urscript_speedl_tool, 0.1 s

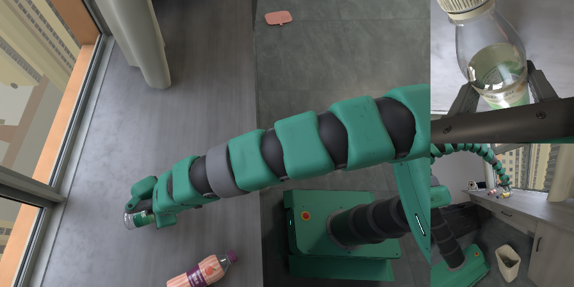R -209 721 129, -41 91 -1, 26 10 -96, 58. Camera 1576, -5 90 43, 100 5 0

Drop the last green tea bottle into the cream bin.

speedl(in_tool([-0.009, -0.035, -0.143, 0.00, 0.00, 0.00]), a=5)
rq_move(144)
